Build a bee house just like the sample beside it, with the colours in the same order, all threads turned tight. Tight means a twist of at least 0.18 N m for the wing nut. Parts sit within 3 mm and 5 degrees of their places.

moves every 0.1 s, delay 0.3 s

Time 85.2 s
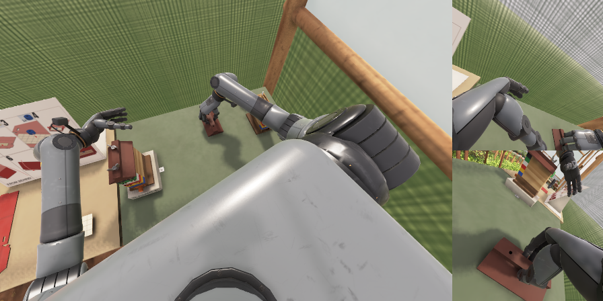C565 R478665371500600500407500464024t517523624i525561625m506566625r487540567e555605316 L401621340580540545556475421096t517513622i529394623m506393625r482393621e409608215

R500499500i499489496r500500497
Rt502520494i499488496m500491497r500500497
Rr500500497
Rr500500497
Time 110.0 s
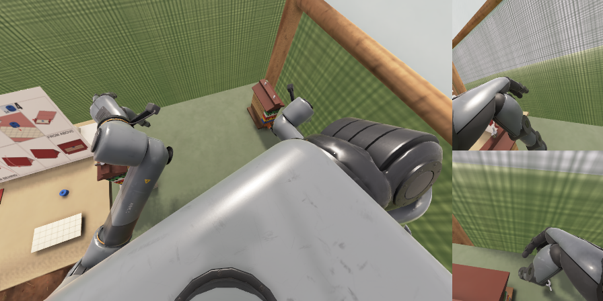C565 R575638362481587546597512519007t517529624i525562625m506544575r487540567e590601250 L426590324489582556578542454096t517513622i529394623m506393625r482393621e419614219

R491504528496474496500i500502501m500500501r500500501
R489505528496474495500m500500501r500500501e517485529
R488505528496474495500e516483531
R487506527496474495500e512484532
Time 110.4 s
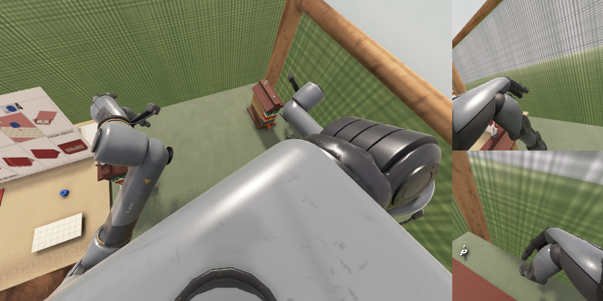C565 R574638373473591532588510547002t517533623i525559624m506544574r487540566e596598259 L426591324489582556578542454096t517513622i529394623m506393625r482393621e419614219

R486507527497474494500e509484533
R486507528498474494500
R486506528498474494500
R486506528499473494500
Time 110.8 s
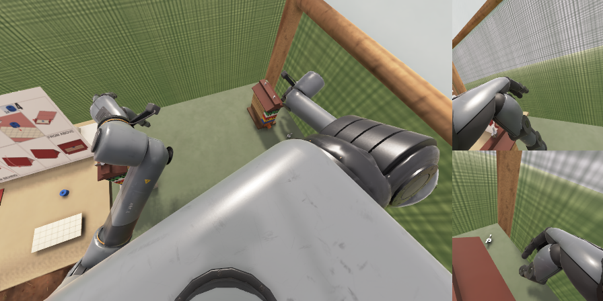C565 R568641387471595513559507580005t517531624i525561625m506544575r487540567e603589276 L426590324489582556578542454096t517513622i529394623m506393625r482393621e419614219

R486506528500473494500
R488506528500474493500
R488505527501475493500
R489504526502475494500
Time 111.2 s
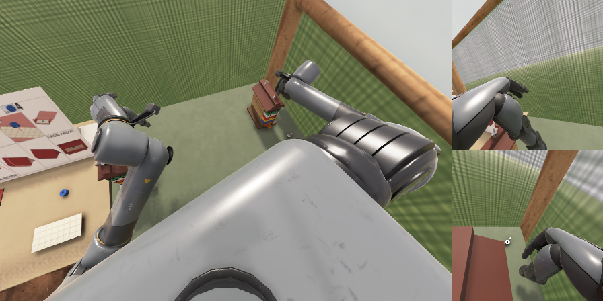C565 R562643399477597500523505597005t517531624i525561625m506544575r487540567e604582292 L426590324489582556578542454096t517513622i529394623m506393625r482393621e419614219

R490504526502474494500
R491503525503474494500
R491502523504474494500
R492502519504475494500
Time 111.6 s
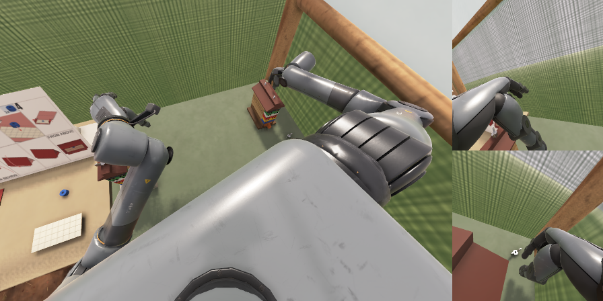C565 R558646411488599495485503599005t517531624i525561625m506544575r487540567e599576307 L426590324488582556578542454096t517513622i529394623m506393625r482393621e419614219

R494503515504476495500
R496505510503480496500
R497506506503486497500
R498506502502492499500
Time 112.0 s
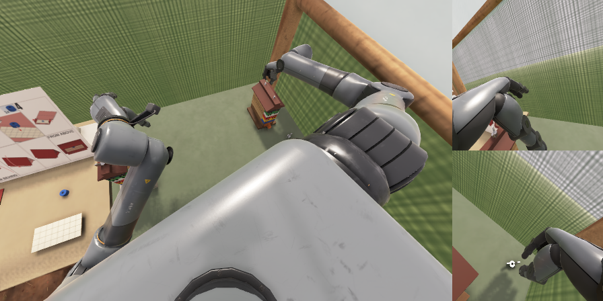C565 R555647419497600498450501586005t517531624i525561625m506544575r487540567e592575317 L426590324489582556578542454096t517513622i529394623m506393625r482393621e420614219

R499505500
R501503500500499499500
hold
hold
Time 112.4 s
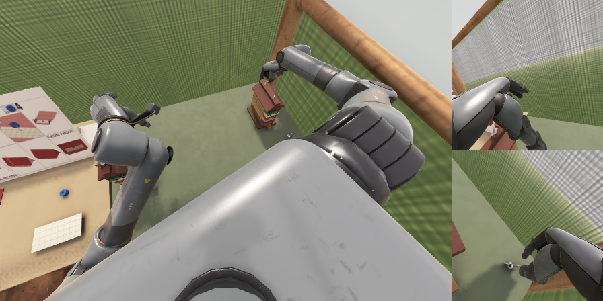C565 R554649421499600500438500579005t517531624i525561625m506544575r487540567e588577320 L426590324489582556578542454096t517513622i529394623m506393625r482393621e419614219

hold
R499503500t500502500i500498500
R499508500500500501500
R499512500
R499513500t500503500i500497500
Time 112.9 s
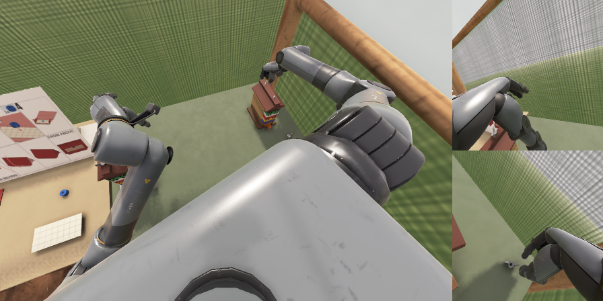C565 R554650421500600500438500578004t517532624i525561625m506544575r487540567e588577320 L426590324489582556578542454096t517513622i529394623m506393625r482393621e419614219

R499512499t500505500i499494500
R499508499t500505500
R500504500t500505500i499493500
Rt500505500
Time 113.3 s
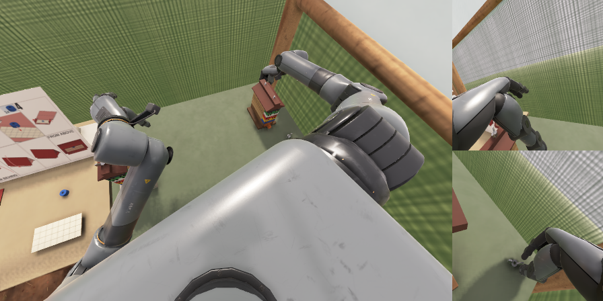C565 R553656421499600500438500578000t517535624i524557625m506544575r487540567e586580320 L426590324489582556578542454096t517513622i529394623m506393625r482393621e419614219

Rt500501499i500497499
Rt501505498i500494497m500500499r500500499
Rt501508497i499491496m500500497r500500497
hold
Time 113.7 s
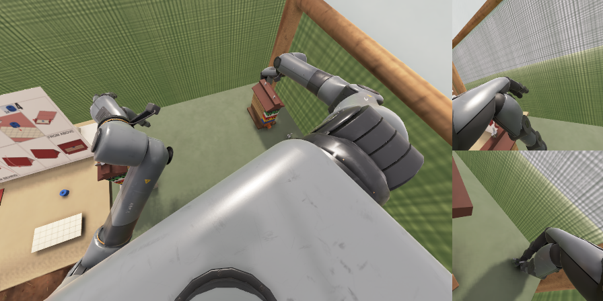C565 R553657421499600500438500578000t516538624i524553626m506544575r487540567e585581321 L426590324489582556578542454096t517513622i529394623m506393625r482393621e420614219

Rm500500497r500500497
Rt502507498m500500497r500500497
Rm500500497r500500497
hold
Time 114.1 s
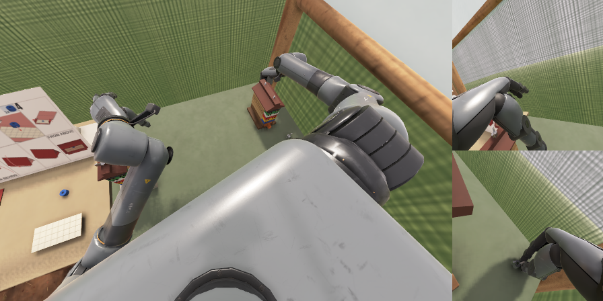C565 R553657421499600500438500578000t516539623i524552625m506544572r487540564e585581320 L426590324489582556578542454096t517513622i529394623m506393625r482393621e419614219

R500499500t503507498m500500497r500500497
R500496500
R500492499
R500483498m500500497r500501498
R500472496
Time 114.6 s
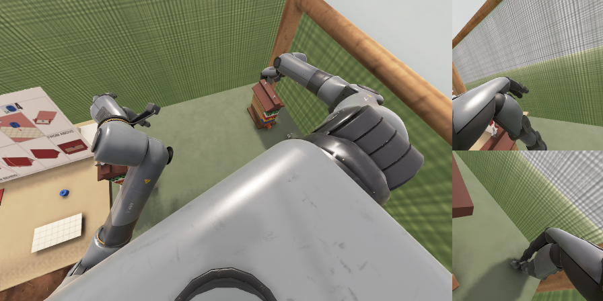C565 R553656421499600500438500578000t516539623i524552625m506544568r487540560e585580320 L426590324489582556578542454096t517513622i529394623m506393625r482393621e419614219

R498460493501500500500
R497452489m500501498r500501499e524469490
R495448485501498501500
R494448481
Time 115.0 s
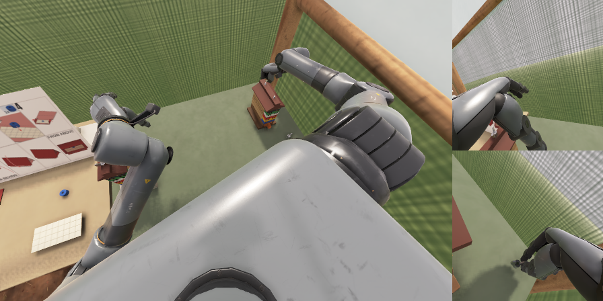C565 R553649420499600500438500578000t516539623i524552625m506544565r487541558e589577319 L426591324489582556578542454096t517513622i529394623m506393625r482393621e420614219

R493450477501497501500
R491453473502496501500
R488459467502496501500
R487466463502495501500
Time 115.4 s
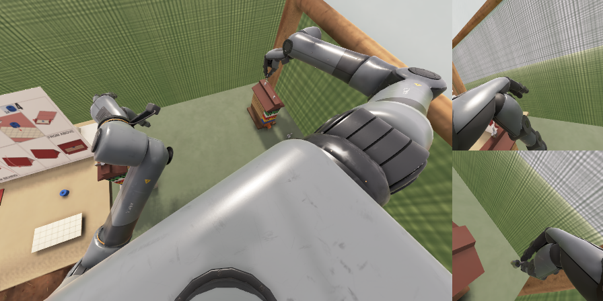C565 R551625413499600503436497577000t516539623i524552625m506545563r487542557e602558312 L426591324489582556578542454096t517513622i529394623m506393625r482393621e419614219

R488476461502495501500
R489485463502496501500
R492495471501497501500
R495501481
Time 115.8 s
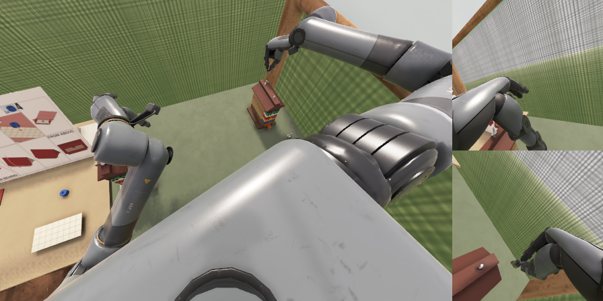C565 R546608399498600507431494572000t516539623i524552625m506545563r487542557e609553300 L426591324489582556578542454096t517513622i529394623m506393625r482393621e420614219

R497504491
R499504497
R500503500
hold
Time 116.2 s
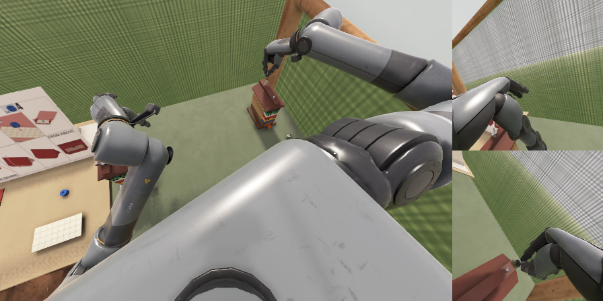C565 R542606387497600508429492570000t516539623i524552625m506545563r487542557e611556293 L426590324489582556578542454096t517513622i529394623m506393625r482393621e419614219

hold
hold
R501501500
R502502500501500500500
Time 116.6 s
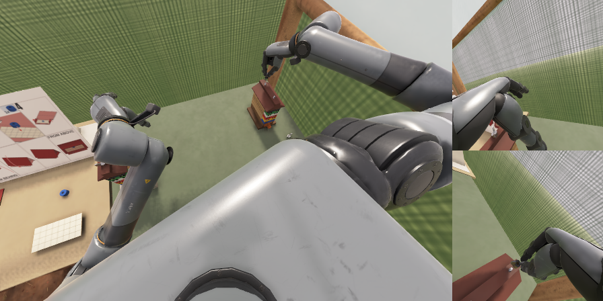C565 R542607387497600508429492570000t516539623i524552625m506545563r487542557e611556293 L426591324489582556578542454096t517513622i529394623m506393625r482393621e419614219

R502503499
R501504499
R501505500
R500505500
R500505500
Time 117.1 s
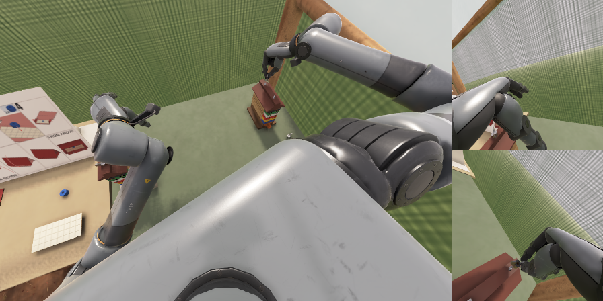C565 R543608387497600509429491570000t516539623i524552625m506545563r487542557e612557292 L426591324489582556578542454096t517513622i529394623m506393625r482393621e419614219

R500506500
R500506500
R500504500
R500503500
